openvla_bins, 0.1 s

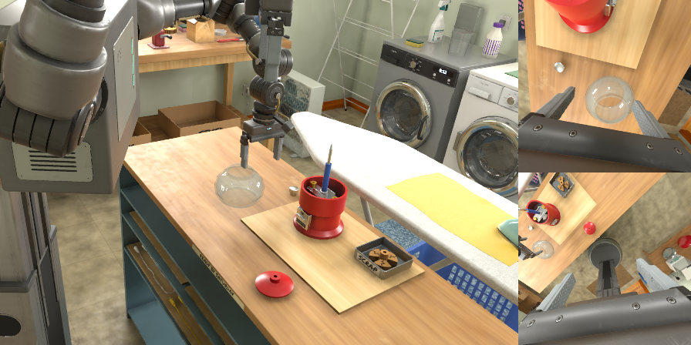R 15 -184 842, -8 87 49, 7 49 -87, 110. L 5 -38 1449, -8 87 48, -82 22 -52, 102. Base. Camera 828, 8 -87 -49

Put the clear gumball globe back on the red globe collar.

128 128 128 128 128 128 255 118 129 135 128 128 127 251 128 128 128
